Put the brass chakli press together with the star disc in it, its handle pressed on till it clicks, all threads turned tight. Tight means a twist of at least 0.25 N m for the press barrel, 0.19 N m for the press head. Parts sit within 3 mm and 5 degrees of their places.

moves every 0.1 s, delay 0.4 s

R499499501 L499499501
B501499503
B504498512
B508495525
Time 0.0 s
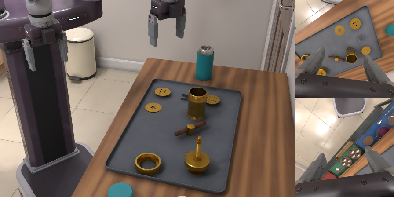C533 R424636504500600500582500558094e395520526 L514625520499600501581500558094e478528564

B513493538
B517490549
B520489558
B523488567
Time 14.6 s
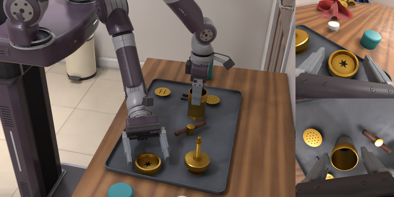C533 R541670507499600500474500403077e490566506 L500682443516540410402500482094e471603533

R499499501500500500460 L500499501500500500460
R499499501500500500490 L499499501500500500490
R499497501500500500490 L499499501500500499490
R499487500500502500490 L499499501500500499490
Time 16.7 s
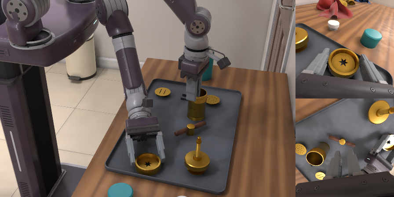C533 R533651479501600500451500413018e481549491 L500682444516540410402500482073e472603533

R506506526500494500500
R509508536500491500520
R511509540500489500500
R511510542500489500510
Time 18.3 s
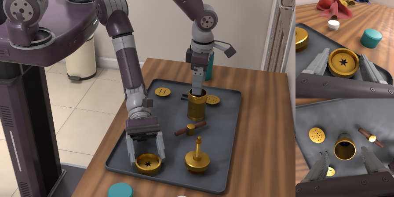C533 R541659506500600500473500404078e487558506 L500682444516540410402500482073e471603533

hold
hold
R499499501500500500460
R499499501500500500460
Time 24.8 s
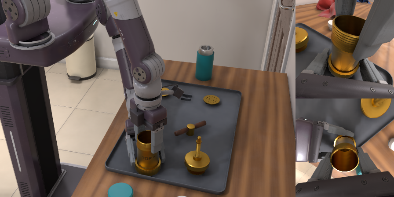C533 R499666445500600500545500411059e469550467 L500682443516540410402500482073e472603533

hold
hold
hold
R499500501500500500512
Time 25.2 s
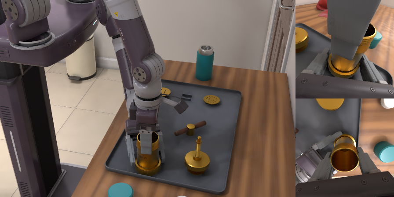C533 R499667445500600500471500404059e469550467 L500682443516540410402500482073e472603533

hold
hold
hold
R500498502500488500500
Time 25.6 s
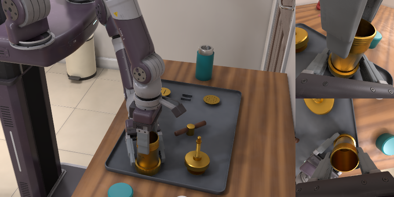C533 R499667445500600500467500406070e469551467 L500682443516540410402500482073e472603533

R500498501500467500500
R500499501500452500500
R499499501500447500500
R499499501500446500500
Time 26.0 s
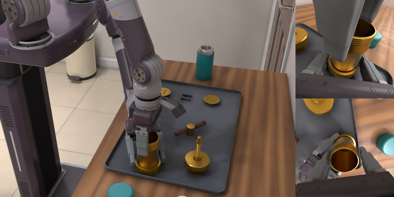C533 R499667445500600500473500404071e469551467 L500682443516540410402500482073e472603533

R499498501500447500500
R499499501500446500500
R499499501500446500500
R500499501500446500500
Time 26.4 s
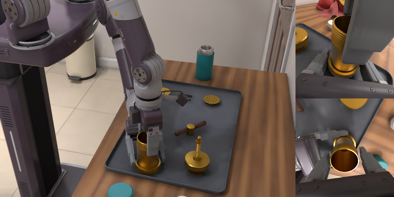C533 R499667444500600500544500410071e469551467 L500682443516540410402500482073e472603533

R500498501500446500500
R499498502500446500500
R499499502500446500500
R499499501500446500500
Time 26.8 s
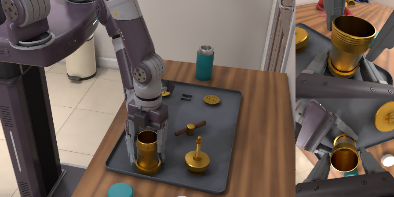C533 R499667444500600500595500469071e469551467 L500682443516540410402500482073e472603533

R499499501500447500500
R499498501500447500500
R500499501500446500500
R500499501500446500500
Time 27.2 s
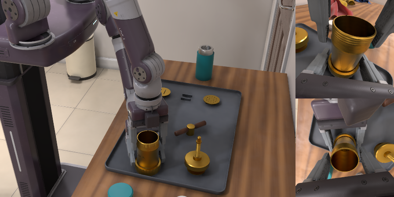C533 R499667445500600500593500537071e469551467 L500682443516540410402500482073e472603533

R499499501500446500500
R499498501500459500500
R499499501500479500500
hold
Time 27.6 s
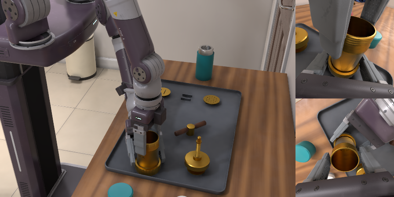C533 R499667445500600500529500596071e469551467 L500682443516540410402500482073e472603533

hold
R500498501500501500460
R500498502500500500460
R499499502499500500460
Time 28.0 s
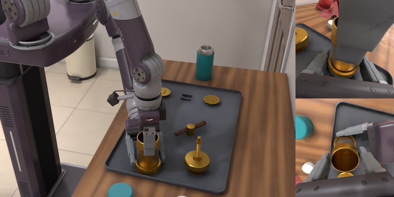C533 R499667444500600500491500600071e469551467 L500682443516540410402500482073e472603533

R499499501499500500490
R499499501500512500490
R499499501500533500490
R499499501500549500500
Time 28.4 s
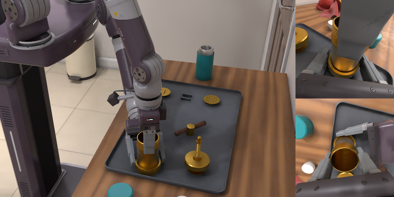C533 R499666445500600500492500600059e469550467 L500682443516539410402500482073e472603533

R499499501500553500500
R499500501500554500500
R499500501500553500500
R499500501500554500500
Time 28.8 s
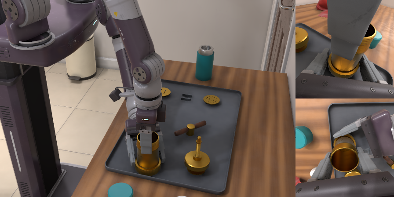C533 R499666445500600500532500595059e469551467 L500682443516540410402500482073e472603533

R499500501500554500500
R499500501500554500500
R499500501500554500500
R499500501500554500500
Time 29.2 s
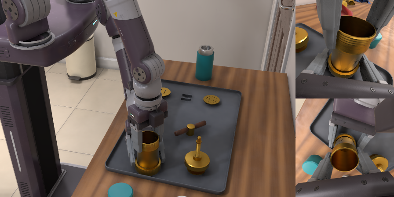C533 R499667445500600500590500544059e469551467 L500682443516540410402500482073e472603533

R499500501500554500500
R499500501500554500500
R499500501500553500500
R499500501500553500500
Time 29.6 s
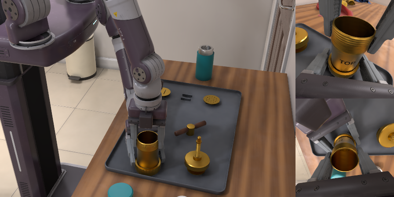C533 R499667445500600500594500467059e469551467 L500682443516540410402500482073e472603533

R499500501500554500500
R499500501500554500500
R499500501500554500500
R499500501500542500500
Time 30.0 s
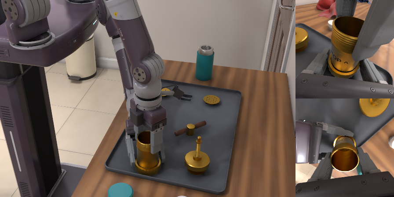C533 R499667445500600500552500414059e469551467 L500682443516540410402500482073e472603533

R499500501500522500500
hold
hold
R499500501500500500512
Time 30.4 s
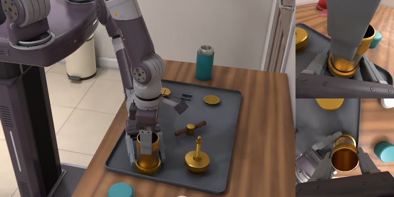C533 R499667445500600500471500404059e469551467 L500682443516540410402500482073e472603533

hold
hold
hold
R500498501500496500500
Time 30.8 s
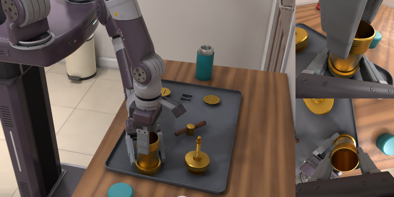C533 R499667445500600500466500406059e469551467 L500682443516540410402500482073e472603533

R500498501500478500500
R500499501500459500500
R499499501500449500500
R499499501500448500500
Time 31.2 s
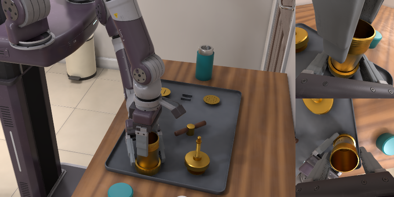C533 R499667445500600500468500405071e469551467 L500682443516540410402500482073e472603533

R499498501500448500500
R500499501500447500500
R500499501500447500500
R499499501500447500500
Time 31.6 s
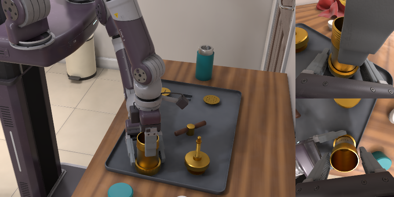C533 R499667444500600500534500406071e469551467 L500682443516540410402500482073e472603533

R499498501501448500500
R499498501501447500500
R500499501500447500500
R499499502500448500500
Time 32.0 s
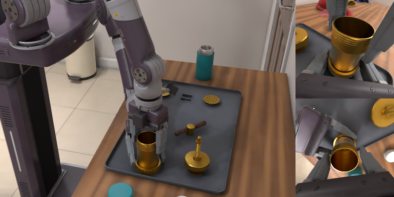C533 R499667444500600500590500456071e469551467 L500682443516540410402500482073e472603533

R499499502500448500500
R499498501500447500500
R500499501500448500500
R500499501500447500500
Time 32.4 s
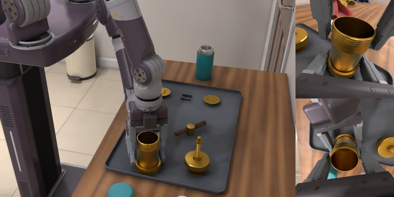C533 R499667445500600500595500532071e469551467 L500682443516540410402500482073e472603533

R499499501500448500500
R499498501500448500500
R499498501500448500500
R500499501500451500500
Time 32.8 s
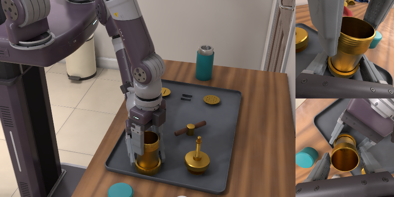C533 R499667445500600500545500589071e469551467 L500682443516540410402500482073e472603533

R499499501500469500500
R499499501500488500500
hold
R500499501500501500460
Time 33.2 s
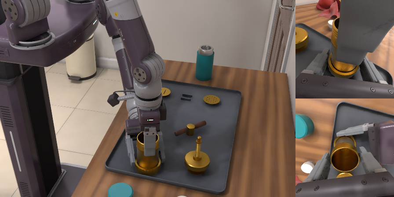C533 R499667444500600500473500596071e469551467 L500682443516540410402500482073e472603533

R500499502500501500460
R499499502500500500460
R499499501500500499490
R499499501500504499490
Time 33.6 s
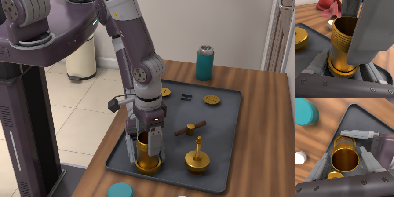C533 R499667444500600500463500593069e469551467 L500682443516540410402500482073e472603533

R500499501500522500490
R500499501500541500500
R499499501500550500500
R499499501500553500500
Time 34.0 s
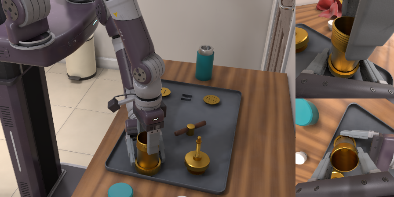C533 R499667445500600500463500593058e469551467 L500682443516540410402500482073e472603533

R499499501499553500500
R499499501499553500500
R499499501499553500500
R499499501499553500500
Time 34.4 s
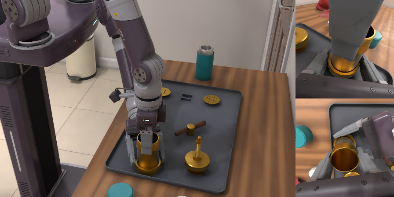C533 R499667445500600500531500595059e469551467 L500682443516540410402500482073e472603533

R499499501499552500500
R499499501499553500500
R499499501500552500500
R499499501500553500500
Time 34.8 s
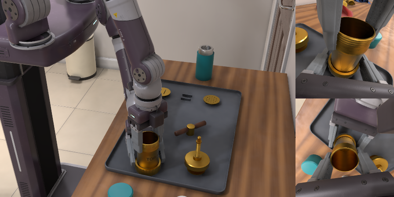C533 R499667445500600500584500555058e469551467 L500682443516540410402500482073e472603533

R499500501500553501500
R499500501500552501500
R499500501500552501500
R499500501500552501500
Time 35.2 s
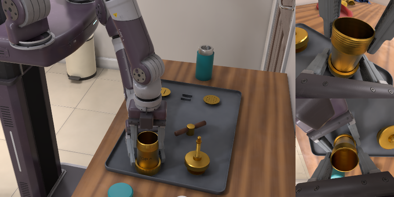C533 R499667445500600500598500480058e469551467 L500682443516540410402500482073e472603533

R499500501500546501500
R499500501500538500500
R499500501500529500500
R499500501500521501500
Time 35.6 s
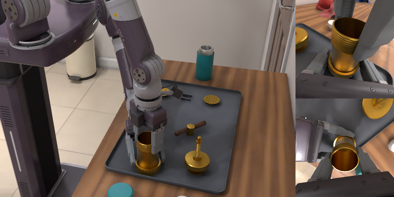C533 R499667445500600500548500412058e469551467 L500682443516540410402499482073e472603533

R499500501500515501500
R499500501500512500500
hold
hold
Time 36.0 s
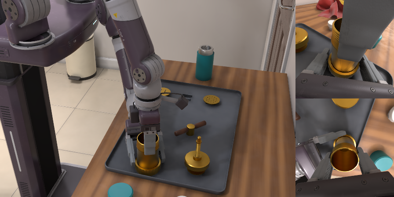C533 R499667445500600500507500400059e469551467 L500682443515540409401500483073e472603533

R499500501500504500518
hold
R500499501500502500500
hold
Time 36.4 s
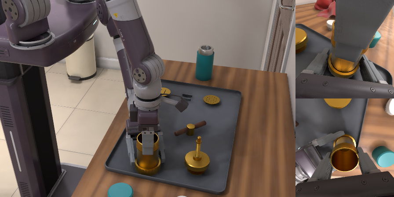C533 R499667445500600500499500400059e469551467 L499682443514540409401500485073e472603533

R500496501500499500500
R500486501500492500500
R501475501500483500503
R503470501500471500500
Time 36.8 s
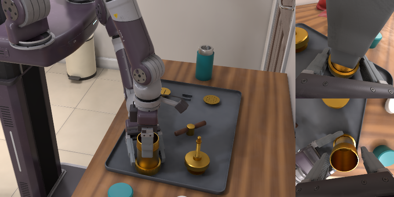C533 R499667445500600500496500400077e469552467 L500682444516540410402500482073e472603533

R506470500500461500500
R510476500500456500500
R513482499500456500500
R517488500500456501500
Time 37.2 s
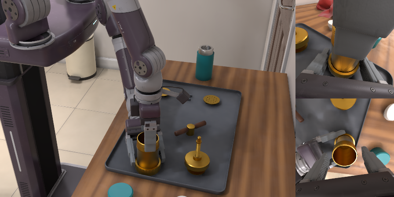C533 R500661445500600500514500401080e467548468 L500682444516540410402500482073e472603533

R520493500500457500503
R523497500500456500500
R524499499500456500503
R524500500500456500500
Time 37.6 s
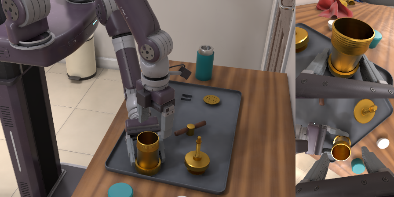C533 R505652444500600500570500428080e466543471 L500682444516540410402500482073e472603533

R524501500500456500500
R524502499500456500500
R524503499500457499500
R523505500500456499500
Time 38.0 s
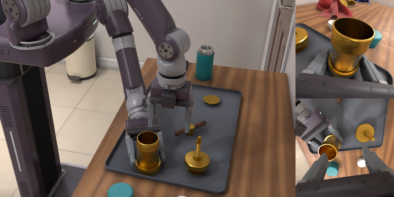C533 R516651443500600500600500493084e471548471 L500682444516540410402500482073e472603533

R522506500500457499504
R521507499500458499500
R519507500500462500500
R512505501500476500500
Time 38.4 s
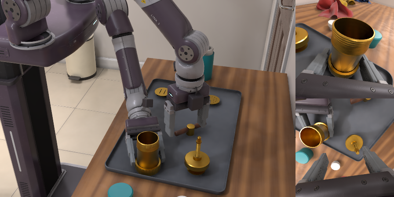C533 R526653442499600500584500554084e477555470 L500682444516540410402500482073e471603533

R504501501
hold
hold
hold
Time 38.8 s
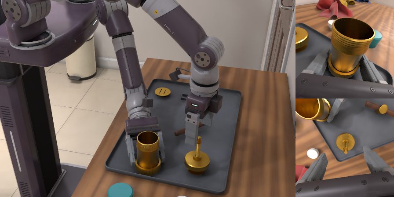C533 R534656442499600500547500588088e481564470 L500682444516540410402500482073e471603533

hold
R498511501
R498525502
R498537502
R498541502499500499500
